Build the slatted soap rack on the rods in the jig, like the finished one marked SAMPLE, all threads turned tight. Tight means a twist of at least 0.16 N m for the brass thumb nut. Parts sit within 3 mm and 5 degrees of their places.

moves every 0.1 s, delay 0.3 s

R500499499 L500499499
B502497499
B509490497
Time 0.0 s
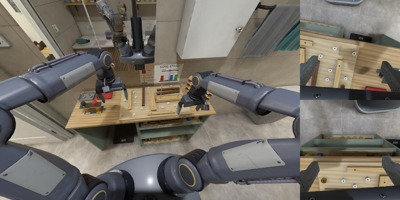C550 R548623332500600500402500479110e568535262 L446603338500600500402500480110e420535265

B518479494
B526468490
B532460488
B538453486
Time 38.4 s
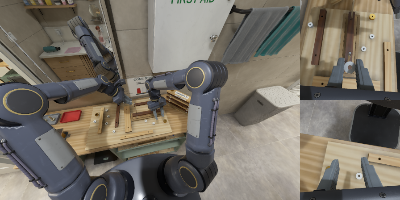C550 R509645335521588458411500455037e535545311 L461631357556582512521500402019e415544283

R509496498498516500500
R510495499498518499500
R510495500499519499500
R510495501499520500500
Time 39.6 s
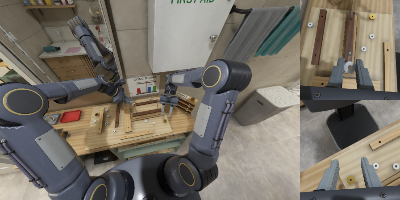C550 R520640337485585449404499528037e548543307 L461631357556582512521500402019e415544283

R511496503499520501500
R511495503499520501500
R510495503499519501500
R510495504498519502500
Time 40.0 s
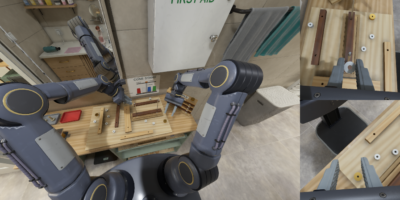C550 R525639338469583453416499554037e552542304 L461631357556582512521500402019e415544283

R511495504498519502500
R511495504499520502500
R511495503499520501500
R511496503499520501500
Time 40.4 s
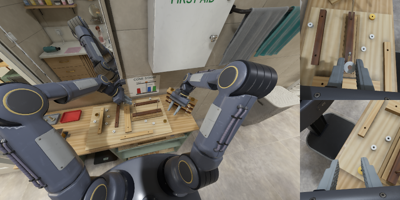C550 R528637340458581460431499572037e555541302 L461631357556582512521500402019e415544283

R511496504499520502500
R511495504500520502500
R511495504500520502500
R512495504500520502500
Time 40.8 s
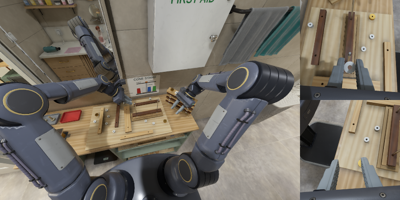C550 R533636342446580473454499589037e559540297 L461631357556582512521500402019e415544283

R511495504499519502500
R511495504499518502500
R509496503500516502500
R508496502501513501500
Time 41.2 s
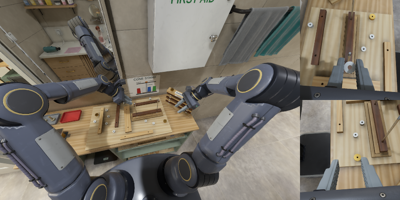C550 R538634345438578491485499599037e562538290 L461631357556582512521500402019e415544283

R505497501500509500500
R502498500500505500500
hold
hold
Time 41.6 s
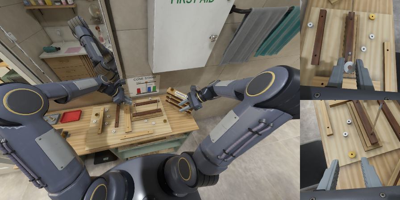C550 R542632346436577503504499600037e564537286 L461631357556582512521500402019e415544283

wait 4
L499499498
hold
hold
L500500499
L503500500
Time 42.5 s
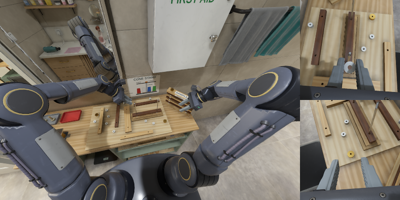C550 R542632346436576504506499600037e564537285 L461631357556582512521500402019e415544283

L507500501
L512499502
L515499503
L514499502
L509500501
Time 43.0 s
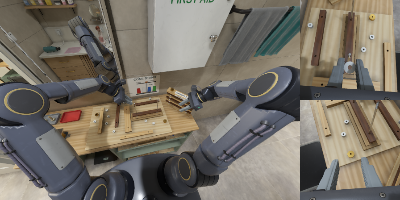C550 R542632346436576504506499600037e564537285 L462632357556582512521500402019e416544283

L505501500
L502502500
L500503499
L499505499
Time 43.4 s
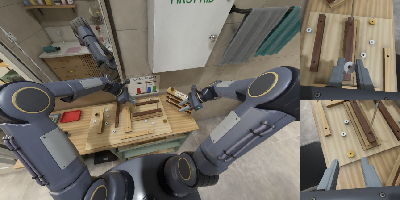C550 R542632346436576504506499600037e564537285 L468632359556582512521500402019e418545285

L499505499
hold
hold
hold
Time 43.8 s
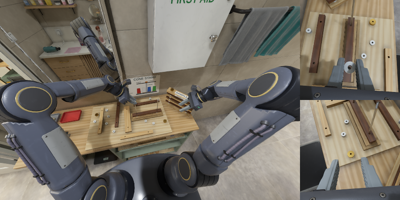C550 R542632346436576504506499600037e564537285 L468634359556582512521500402019e418545286

R495498501 L499505499
R490497504 L499514499
R477495509500501500500 L499529499
R465494514500503501500 L499542498
R456493517500503501500 L499548498
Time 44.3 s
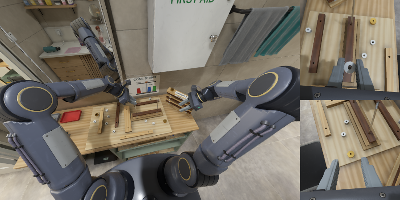C550 R541632346436576504506499600037e564537286 L468635359556582512521500402019e418546287

R452492519500504500496 L499550499
R450492521500504500500 L500547499
R450494521500504501500 L499542499
R450499521501504501500 L499528499500500500500
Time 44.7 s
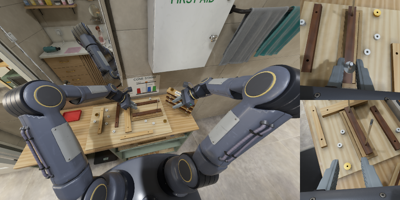C550 R529630352435576506509500600037e561536287 L468650359556582512521500402019e417552294

R450504520501504501500 L499516499500500500513
R451510520501504501500 L500505499
R454515520500504501500
R455520520501504501500
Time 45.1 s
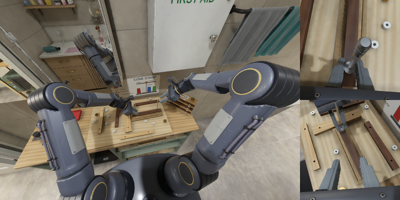C550 R508629361435576509514500599033e556537293 L468667359556582512521500402019e415561303

R456523520501504501500
R457526520501503502500 L497498498
R459529520501503502500 L493495497500500500508
R462531519501504502500 L485490495500501500500
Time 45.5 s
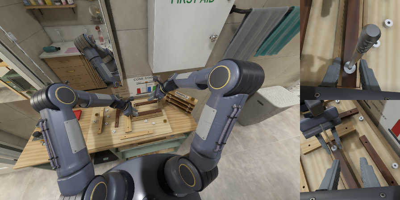C550 R486636370435575513520500598033e544543307 L468669359556582512521500402032e415562303

R461532518501504502500 L478486492500503501500
R462532518501504502500 L472487487500508503500
R462533519501504502500 L471490481499513505500
R465531518501503502500 L472494479499516506500
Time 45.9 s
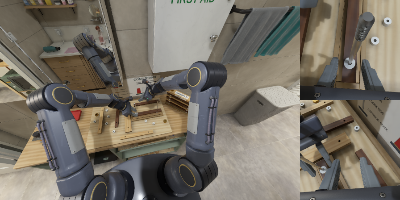C550 R471646377434574516524500597033e536550316 L465667358556582512520500402040e413561301

R467529517501503502500 L474496478500518507500
R473524514 L474498479500518507500
R480518509501502501500 L476498480500518507500
R488510505 L476498482501519507500
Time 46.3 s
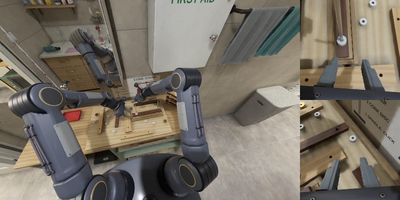C550 R455660385433572520529500596033e527562327 L453663351552585503505500400040e410557296

R495505503 L476498483501519506500
R499501501501500500500 L476499485501519506500e494499496
L476499487502519505500
L477499489502518505500
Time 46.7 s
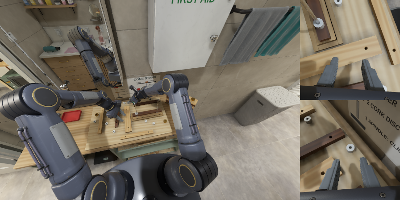C550 R446668389433571522531500595033e520571332 L443662343543590491478500402040e410554293

L476498490502518505500
L476498491503519504500
L475499492503519504500
L475499493503519504500
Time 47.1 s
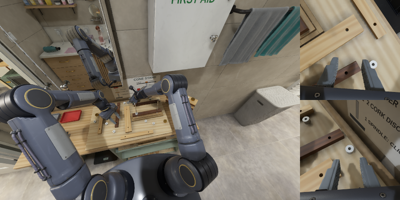C550 R445669390433571522531500595033e520572332 L432662337531593482450500413040e407553291

L475499494502519503500
L474499494503519503500
L474499496503518503500
L474499496503519502500
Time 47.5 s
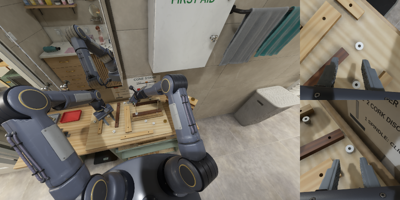C550 R445669390433571522531500595033e520572332 L421662334520596479428500430040e405553288

L473499497503520502500
L474500498503519502500
L475500500502518501500
L478502501502516501500
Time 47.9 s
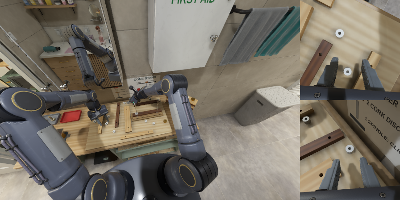C550 R445668390433571522531500595033e520572332 L410662333512597479412500452040e402553286

L482503502501513501500
L489505502500508501500
L494506502500504500500
L498505501
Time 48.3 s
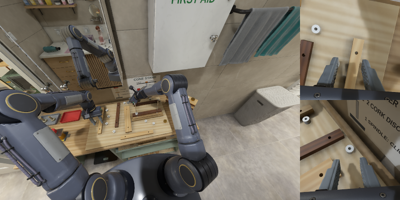C550 R445669390433571522531500595033e520572332 L400663333505598480403500475040e400554286

L500502500
hold
hold
hold
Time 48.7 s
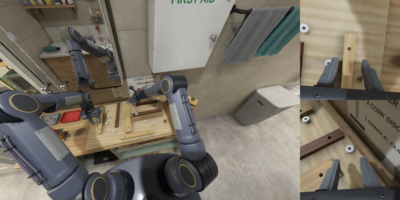C550 R445669390433571522531500595033e520572332 L397665334504598479402500481040e399556287

hold
hold
R502499500 L502499500
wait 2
R501499499
hold
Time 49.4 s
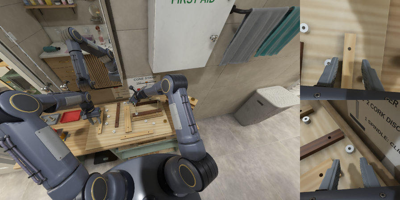C550 R446668390433571522531500595033e520572332 L397665334504598480402500481040e399556287

R500499499 L501500499
R496501500 L501505501
R490503502 L500511503
R480506506 L499520505
R472508508 L499527505
R473512507 L500528503
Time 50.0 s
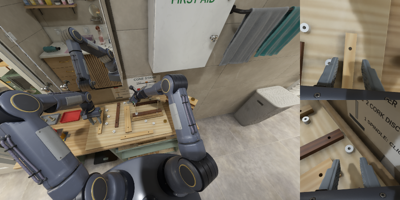C550 R444669390433571522531500595033e518573333 L397666335504598480402500481040e399557289

R481514505 L500523501
R490515502 L501514500
R496513500 L501507500500499500477
R500510500
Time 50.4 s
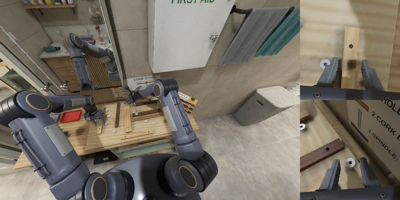C550 R434673393433571522531500595033e509581333 L397677337504598479402500481040e398564295

R501505500
hold
hold
hold
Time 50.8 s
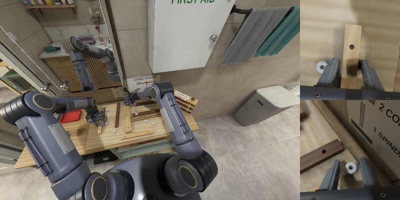C550 R432679394433571522531500595033e508585334 L397680337504598479402500480029e397565296

R501499499500500500477
hold
hold
hold
hold
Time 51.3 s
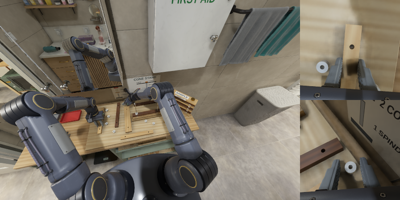C550 R432679394433571522531500595029e508585334 L397680337504598479402500480025e398565296

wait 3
R501497500
R502493499
R504484498
R509477496
R520471493
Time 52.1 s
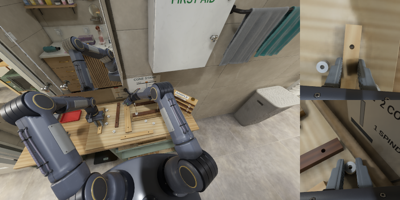C550 R432678394433571522531500595019e508584334 L397680337504598479402500480025e398565296

R531469488
R540466485 L501499499
R544467484
R546467484
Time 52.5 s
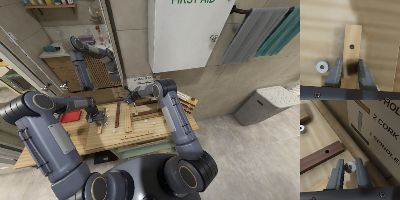C550 R436671393433571522531499595019e511577332 L397680337504598479402500480025e398565296

R546469483
R546469483499500499500
R547469483
R546470483
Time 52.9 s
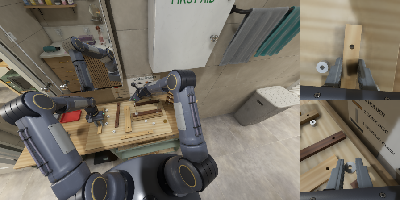C550 R455655386433570523531499595019e530558324 L397680337504598479402500480025e397565296

R547470483e524476471
R548471483
R549472482
R549476481
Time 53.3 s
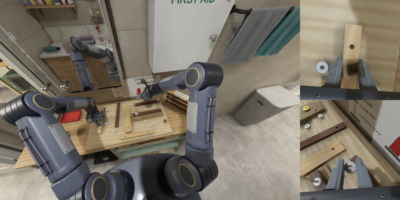C550 R472644380433571522531500595019e539549316 L397680337504598479402500480025e397565296

R551478481
R550484481
R549489481
R540496485500500501500
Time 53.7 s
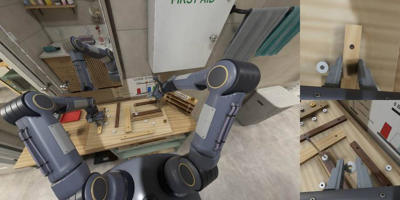C550 R494632372433571522532500595019e552539299 L397680337504598479402500480025e397565296

R527500489
R514504494
R506505497
R499505500
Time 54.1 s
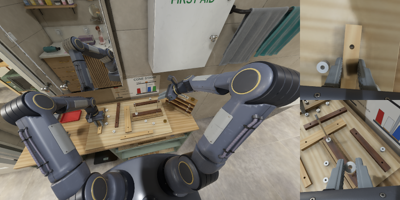C550 R510628366433571523532500595019e558537292 L397680337504598479402500480025e397565296

R496503501
R496501500
R498500499
R499500499
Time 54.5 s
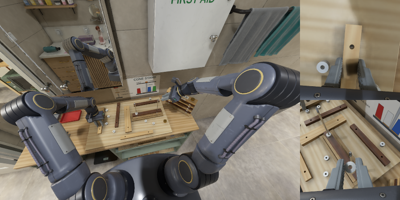C550 R514631365433570522531500595019e559538293 L397680337504598479402500480025e397565296

hold
hold
hold
R495499501
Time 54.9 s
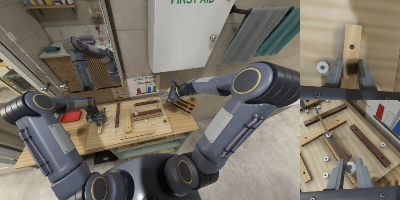C550 R513631365433570522531500595019e559538293 L397680337504598479402500480025e397565296

R490499503
R487499504
R486499504
R488499503
R493500502
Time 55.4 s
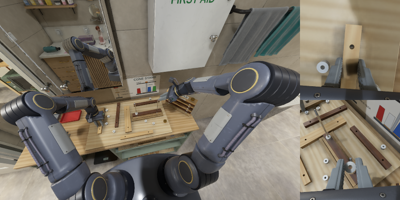C550 R510631366433571522531500595019e558538294 L397680337504598479402500480025e397565296

R498502501
R500503500
R500504499
R500505498
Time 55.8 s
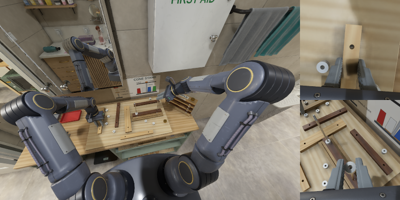C550 R506631368433570522531500595019e556539296 L397680337504598479402500480025e397565296

hold
R501501499
hold
hold
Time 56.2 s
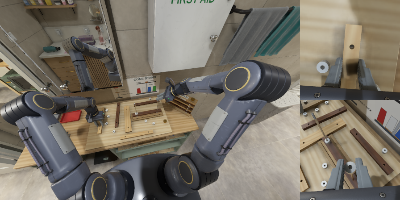C550 R506633367433571522532500595019e556539297 L397680337504598479402500480025e397565296

R500505499 L500497499
R499514499 L500494499
R499529499 L503487499
R500541499 L507481497500498500500
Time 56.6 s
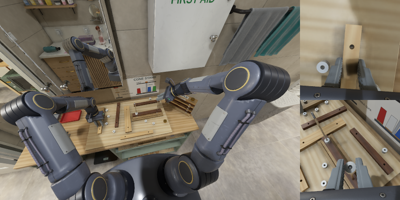C550 R506634368433570522532500595019e556539298 L397680337504598479402500480025e397565296

R501549499 L517479494500494500500
R501549499 L526481492500490500500
R501548499 L538480494500485500500
R501540499 L544479497500482500500
